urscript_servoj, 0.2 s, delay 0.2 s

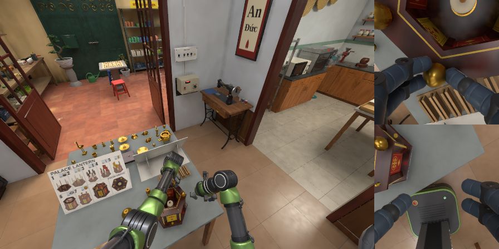R joints -5 -3 121 38 -99 109, 463 -129 1097, 17 -2 -99, -9 -100 0, 53, tips 0 -36 145, 12 35 146, -12 34 146. L joints -23 33 54 -27 -92 -82, 618 19 984, -7 -21 -98, 25 94 -22, 15, tips 0 17 145, 12 -14 146, -12 -18 147. Torso joints 822. Base. Head -6 38. Camera 119 -10 1841, 78 -9 -61, -11 -99 0
servoj([-0.0790, -0.0521, 2.1193, 0.6629, -1.7223, 1.9001]) # right
rq_move(148) # right
set_thumb([0.000, -0.036, 0.145]) # right
set_index([0.012, 0.035, 0.146]) # right
set_middle([-0.012, 0.034, 0.146]) # right
servoj([-0.3929, 0.5798, 0.9468, -0.4713, -1.5986, -1.4381]) # left
rq_move(224) # left
set_thumb([0.000, 0.017, 0.145]) # left
set_index([0.012, -0.014, 0.146]) # left
set_middle([-0.012, -0.018, 0.147]) # left
set_torso([0.822])
set_base([0.000, 0.000, 0.0000])
set_head([-0.1104, 0.6601])

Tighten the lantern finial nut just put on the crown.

servoj([-0.0782, -0.0525, 2.1196, 0.6634, -1.7225, 1.8994]) # right
rq_move(147) # right
set_index([0.012, 0.035, 0.147]) # right
set_middle([-0.012, 0.035, 0.146]) # right
servoj([-0.3802, 0.5130, 1.0615, -0.3104, -1.1978, -2.4207]) # left
rq_move(253) # left
set_thumb([0.000, 0.003, 0.139]) # left
set_index([0.012, -0.005, 0.143]) # left
set_middle([-0.012, -0.006, 0.143]) # left
set_base([0.000, 0.000, -0.0002])
